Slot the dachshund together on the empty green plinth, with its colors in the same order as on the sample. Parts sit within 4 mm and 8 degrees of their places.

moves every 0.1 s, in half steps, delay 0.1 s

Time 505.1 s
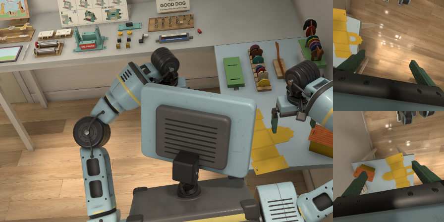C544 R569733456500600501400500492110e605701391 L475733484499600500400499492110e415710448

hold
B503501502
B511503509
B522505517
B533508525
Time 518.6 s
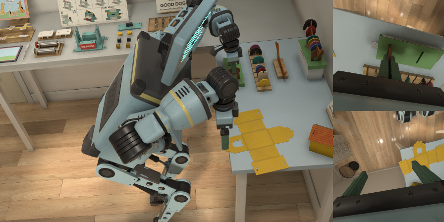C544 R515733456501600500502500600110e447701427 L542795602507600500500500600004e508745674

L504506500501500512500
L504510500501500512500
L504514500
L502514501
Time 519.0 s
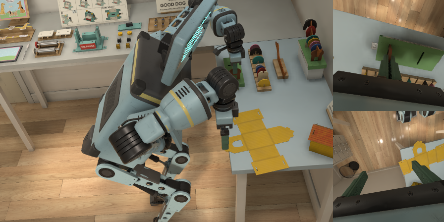C544 R515733456501600500502500600110e447701427 L543797602501600500500500600004e510746672

L500510500
hold
hold
L500500500
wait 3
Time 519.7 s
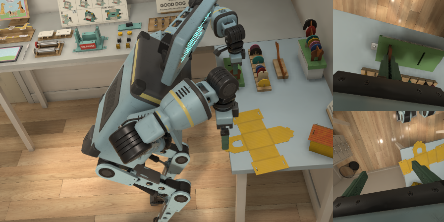C544 R515733456501600500502500600110e447701427 L543798602501600500500500600004e510746672

L500500500500500500512
hold
hold
hold
L500490500
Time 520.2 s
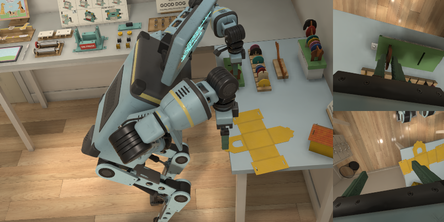C544 R515733456501600500502500600110e447701427 L543798602501600500500500600016e510746672

L500466500
L507444499
L523430495
L547438489e521466470
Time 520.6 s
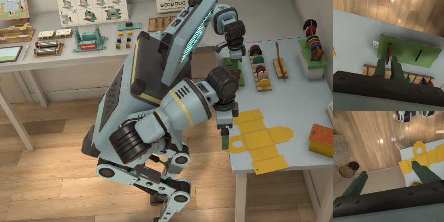C544 R515733456501600500502500600110e447701427 L545789602501600500500500600016e511743670

L576472482
L598502478
L607514479
L596518479500500500500
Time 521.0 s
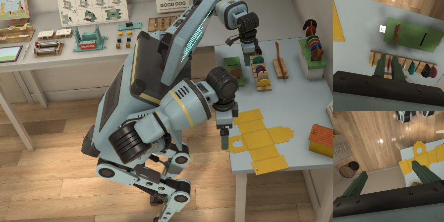C544 R515733456501600500502500600110e447701427 L562784598500600500500500600016e520741660

L565524485e533508461
L536526492e515504481
L515516497
L504506500
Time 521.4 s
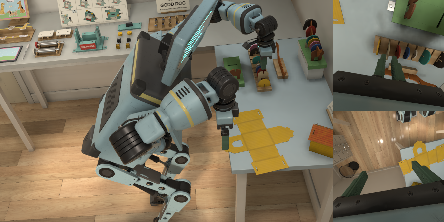C544 R515733456501600500502500600110e447701427 L575788595500600500500500600016e525742654

hold
hold
L499522502
L497544501
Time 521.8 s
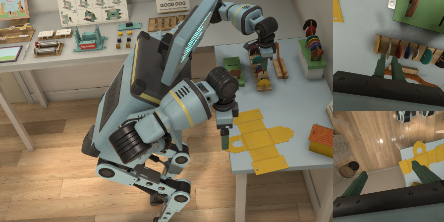C544 R515733456501600500502500600110e447701427 L575790595500600500500500600016e525743654

L500548500
L500540500
L500524500
hold
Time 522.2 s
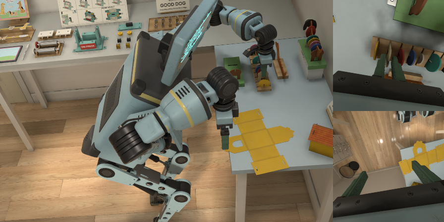C544 R515733456501600500502500600110e447701427 L575799595500600500500500600016e525747655

hold
L500500500499500502484
hold
hold
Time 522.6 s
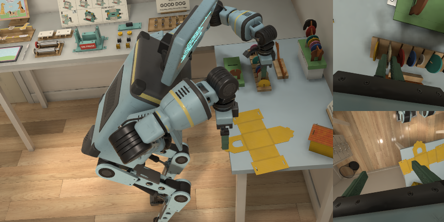C544 R515733456501600500502500600110e447701427 L575799595500600500500500600004e526747655

hold
L500494500
L500474500
L497452501
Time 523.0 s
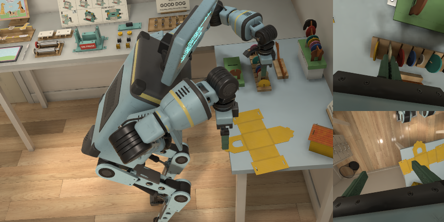C544 R515733456501600500502500600110e447701427 L575796595500600500500500600004e525746655

L491430509501500498500
L481420519e480464512
L462440541499500497500e461472538
L443470558500500496500
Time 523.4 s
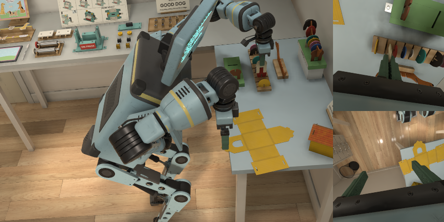C544 R515733456501600500502500600110e447701427 L570782600501600500500500600004e520740659

L436498568500500496500
L436518568500500496500
L436526568500500496500
L436528568
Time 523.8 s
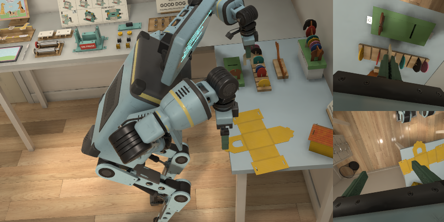C544 R515733456501600500502500600110e447701427 L556784615506600500500500600004e506744675

L437528566500500496500
L440528561
L457530542501500498500
L478530524
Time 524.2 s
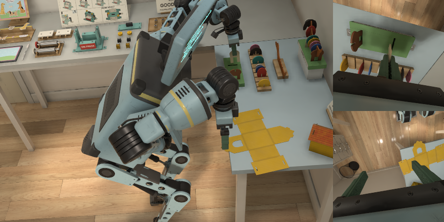C544 R515733456501600500502500600110e447701427 L544790628509600500501500600004e490752685

L493518510
L499506502
hold
hold
L501506498
